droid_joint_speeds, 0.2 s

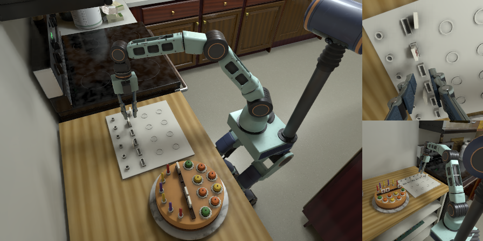R joints 28 35 10 63 6 82 -108, 589 -170 991, 7 19 -98, -100 5 -6, 28. Torso joints 229. Base. Camera 672 581 1759, -27 -61 -75, -92 39 1

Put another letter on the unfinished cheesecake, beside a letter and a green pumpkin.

[0.19, 0.26, 0.02, -0.21, 0.08, -0.02, -0.26, 0.80, 0.000, 0.000, 0.000, 0.00]
